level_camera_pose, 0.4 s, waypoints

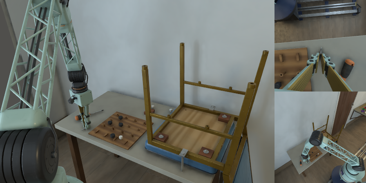R -358 780 1150, 0 100 0, -70 0 72, 9. Base. Camera 803, -2 44 90, 100 6 0
R411695538500600500430500572009 B500500500

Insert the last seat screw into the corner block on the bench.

R412689538501600499432502573007
